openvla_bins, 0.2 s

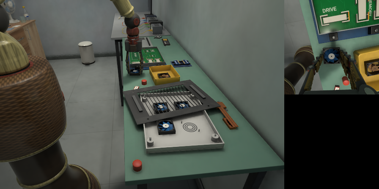R -43 -146 1126, 3 85 52, 100 -1 -4, 61. Camera 493, -3 -85 -52

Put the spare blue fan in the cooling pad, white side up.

132 114 107 128 128 128 106
